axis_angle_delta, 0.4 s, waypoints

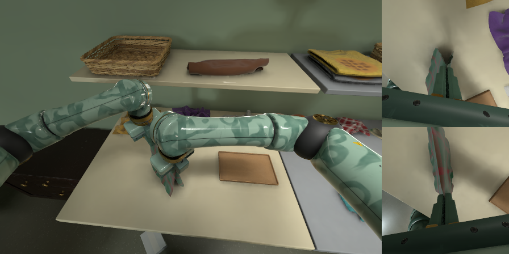R 364 86 980, 16 11 -98, 74 -67 4, 3. L 460 182 979, 5 -2 -100, 73 -68 5, 2. Base. Head 6 46. Camera 136 8 1406, 69 7 -72, 10 -100 0

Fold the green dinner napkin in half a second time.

right position: 4.1 -0.6 1.0; rotation: -0.11 -0.21 0.97 15.5
left position: 0.7 1.3 1.0; rotation: -0.10 -0.19 0.98 15.4; gripper: 0.3
base: 0.0 0.0 0.0
